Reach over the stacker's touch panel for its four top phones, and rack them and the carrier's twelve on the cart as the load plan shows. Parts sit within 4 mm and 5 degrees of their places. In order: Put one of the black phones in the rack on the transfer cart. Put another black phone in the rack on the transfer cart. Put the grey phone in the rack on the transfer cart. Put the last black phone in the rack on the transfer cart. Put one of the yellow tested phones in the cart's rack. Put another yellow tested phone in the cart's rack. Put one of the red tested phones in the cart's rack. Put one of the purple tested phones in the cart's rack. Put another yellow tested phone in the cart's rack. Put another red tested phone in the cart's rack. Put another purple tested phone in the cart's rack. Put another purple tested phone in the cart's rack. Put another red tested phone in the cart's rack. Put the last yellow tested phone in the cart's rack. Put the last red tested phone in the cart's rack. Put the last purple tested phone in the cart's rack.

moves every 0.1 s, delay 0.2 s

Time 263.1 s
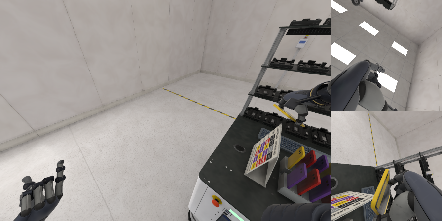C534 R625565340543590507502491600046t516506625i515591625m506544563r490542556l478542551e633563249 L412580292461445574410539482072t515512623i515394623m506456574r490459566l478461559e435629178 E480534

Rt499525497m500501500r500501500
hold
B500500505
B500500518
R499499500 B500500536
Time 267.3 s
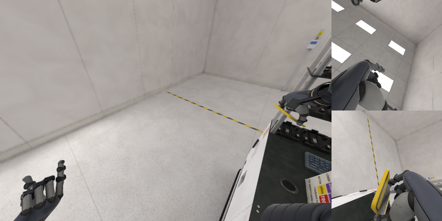C534 R626565340542590508502490600047t515506625i515591625m506545563r490543556l478542551e633563249 L412580292462445574410539482072t515512623i515394623m506456574r490459566l478461559e436630179 E480534

B575496440
B575495441
Rt500525498i502474499 B574495441
B573496443
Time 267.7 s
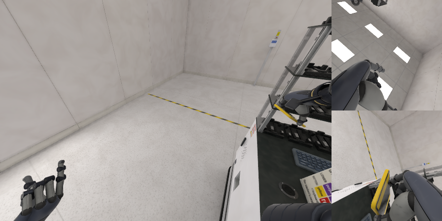C534 R626565340542590508502490600047t515506625i515591625m506545563r490543556l478542551e633563249 L412580292461445574410539482072t515512623i515394623m506456574r490459566l478461559e436629179 E480534

B571496446
B569496446
B566496447
B563496450
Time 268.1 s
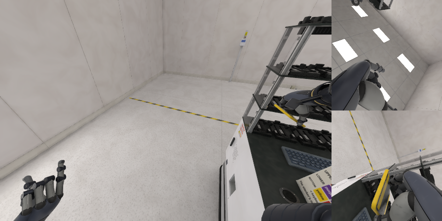C534 R626565340542590508502490600047t515506625i515591625m506545563r490543556l478542551e633563249 L412580292462445574410539482072t515512623i515394623m506456574r490459566l478461559e435629178 E480534

B560497454
B556497458
B551497460
B547498463
